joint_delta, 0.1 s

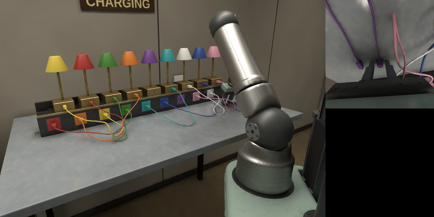R joints 56 41 -43 98 63 44 -76, 130 -613 19, 24 -35 -91, 82 57 0, 29. Torso joints 384. Base. Camera 177 584 377, 24 -92 -32, -97 -25 -3

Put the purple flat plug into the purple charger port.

R500500500500500500500471 B500500500
